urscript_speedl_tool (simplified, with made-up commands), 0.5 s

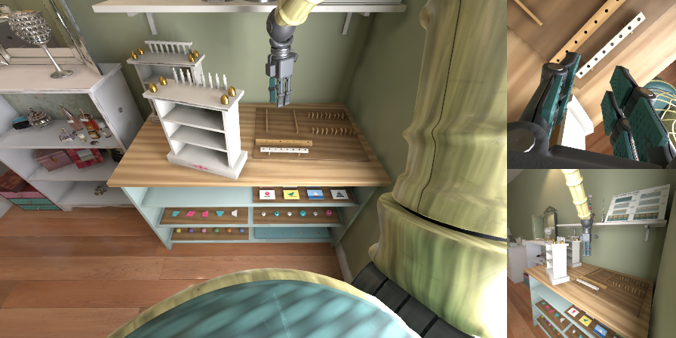R 97 372 713, 7 100 -2, 46 -5 -88, 36. Base. Camera 615, 0 73 69, 100 0 0

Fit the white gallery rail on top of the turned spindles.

speedl(in_tool([0.013, 0.063, 0.219, 0.04, -0.08, 0.70]), a=5)
rq_move(173)
set_base([0.000, 0.000, 0.000])
